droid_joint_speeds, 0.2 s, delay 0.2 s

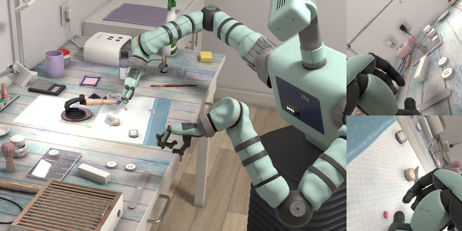R joints -34 96 45 106 125 -48 -34, 498 -460 32, 18 -16 -97, 70 71 2, 8, tips 14 25 90, 15 54 91, 5 36 62. L joints 68 17 -31 117 44 -106 69, 586 -38 87, 38 -17 -91, -82 38 -42, 12, tips 14 -22 90, 15 -57 91, 5 -36 63. Torso joints 81. Camera 1250 1061 855, -47 -76 -46, -86 51 4

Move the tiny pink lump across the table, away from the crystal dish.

[0.00, 0.01, -0.02, 0.00, -0.01, 0.03, -0.01, 0.90, 0.000, 0.000, 0.000, 0.000, 0.000, 0.000, 0.000, 0.000, 0.000, 0.00, 0.00, 0.00, 0.00, 0.00, 0.00, 0.00, 0.85, 0.000, 0.000, 0.000, 0.000, 0.000, 0.000, 0.000, 0.000, 0.000, 0.000]
